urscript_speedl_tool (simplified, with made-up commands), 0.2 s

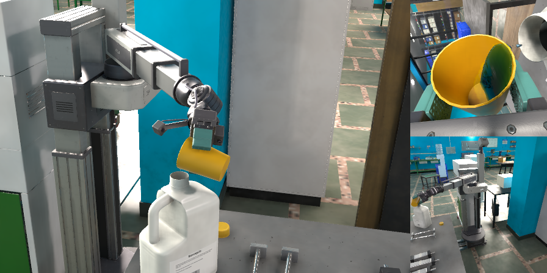R -2 454 950, -5 34 -94, -10 93 35, 66. Base. Camera 773, 1 39 92, 100 -2 0

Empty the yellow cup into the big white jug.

speedl(in_tool([0.006, 0.000, 0.000, 0.04, 0.00, 0.15]), a=5)
rq_move(83)
set_base([0.000, 0.000, 0.00])
